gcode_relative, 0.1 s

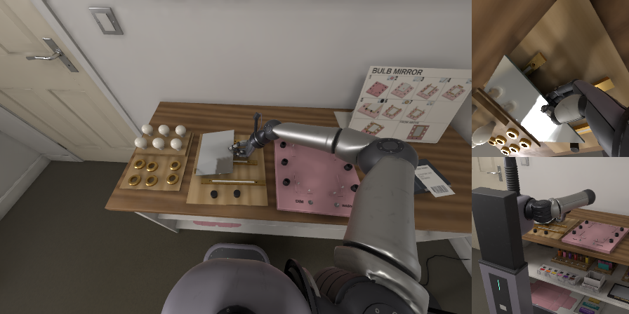R 512 48 55, -3 97 -23, 1 -23 -97, 0, tips 13 36 102, 19 46 104, 5 46 103, -9 36 47. Base. Head 3 56. Camera 122 3 582, 56 3 -83, 6 -100 0

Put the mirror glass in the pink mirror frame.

G91 G1 X0.0 Y-0.7 Z4.4 A3.0 B0.2 C0.0 S0.0
